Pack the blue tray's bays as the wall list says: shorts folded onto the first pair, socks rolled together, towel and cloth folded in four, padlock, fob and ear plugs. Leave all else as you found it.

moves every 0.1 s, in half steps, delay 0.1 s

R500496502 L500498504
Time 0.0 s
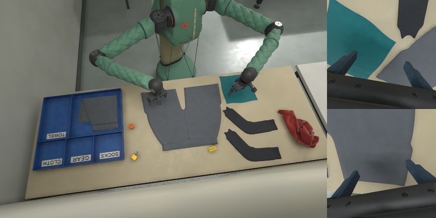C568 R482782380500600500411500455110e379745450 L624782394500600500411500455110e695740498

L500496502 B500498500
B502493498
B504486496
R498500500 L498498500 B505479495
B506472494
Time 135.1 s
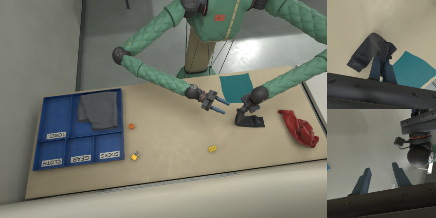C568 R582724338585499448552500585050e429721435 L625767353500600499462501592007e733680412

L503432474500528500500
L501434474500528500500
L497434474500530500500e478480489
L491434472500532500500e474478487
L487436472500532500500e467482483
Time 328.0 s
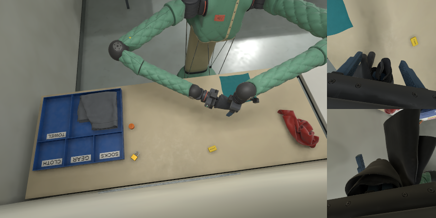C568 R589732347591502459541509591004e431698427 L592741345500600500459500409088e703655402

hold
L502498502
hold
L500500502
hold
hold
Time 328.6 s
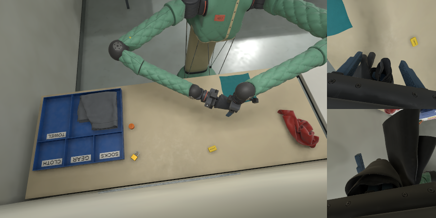C568 R589732347591502459541509591004e431698427 L592741345501600500459500409088e702655402

L500496504
hold
hold
L502496502500500500495
hold
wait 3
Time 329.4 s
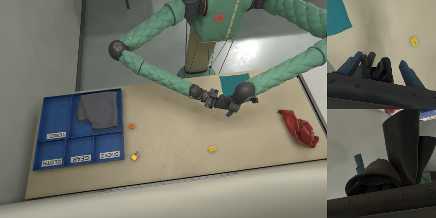C568 R589732347591502459541509591004e431698427 L592741345501600500459500409084e701655402

L502498504500500500495
hold
L502496502500500500495
L502496502
L502496502500500500495
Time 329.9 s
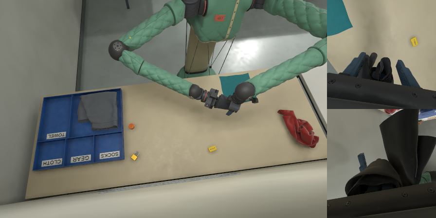C568 R589732347591502459541509591004e431698427 L592741345501600500459501409073e701655402

hold
L502498504500500500495
hold
L502496502500500500495
L502496502
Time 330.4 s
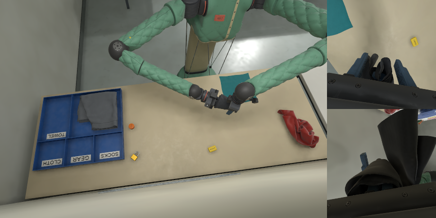C568 R589732347591502459541509591004e431698427 L592741345501600500459501409058e701655402

L502498504500500500495
hold
L502496502498500502495
hold
L502496502500500500495
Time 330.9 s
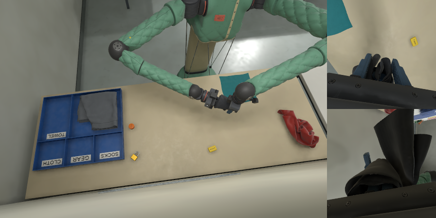C568 R589732347591502459541509591004e431698427 L592741345500600500459500409048e702655402

hold
L500498504500500500495
hold
L502496502500500500495
hold
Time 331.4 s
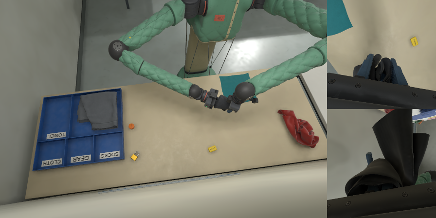C568 R589732347591502459541509591004e431698427 L592741345501600500459500409034e702655402

L502496502500500500495
hold
L500498502500500500495
hold
L498496504500498500495
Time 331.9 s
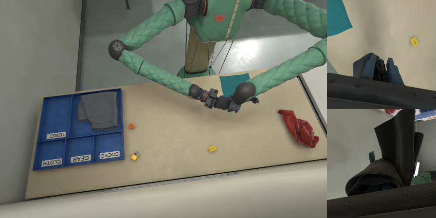C568 R589732347591502459541509591004e431698427 L592741345500600500459500409026e702655402

hold
L498498504500500500495
hold
L500496506500500500495
hold
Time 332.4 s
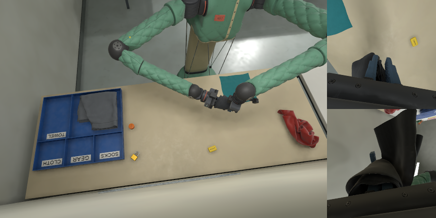C568 R589732347591502459540509591004e431698427 L592741345500600500459500409015e702655402

R508496502 L498498506500500500495
hold
L498498506500500500497
hold
L500496506500502498497
hold
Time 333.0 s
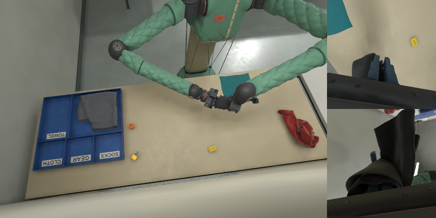C568 R589732347591502459540509591004e431698427 L592741345500600501459501409011e702655402

L498498506498500500497
hold
hold
hold
R506496502500500500510
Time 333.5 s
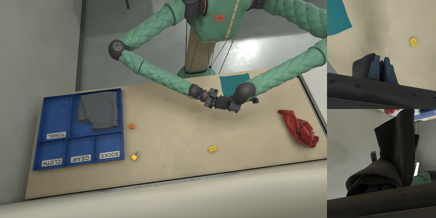C568 R589732347591502459540509591004e431698427 L592741345500600500459500409010e702655402

R504496502500500500505
R502496502
R500496500
L500496508500502500497
R502494500
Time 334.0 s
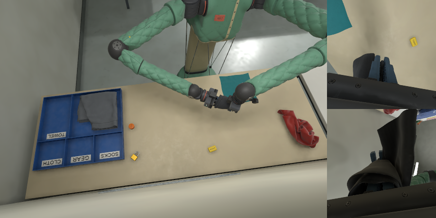C568 R588732348592502460540509591007e430698428 L592741345500600500459500409009e702655402

hold
L502498506
hold
hold
hold
R496496502e506486492
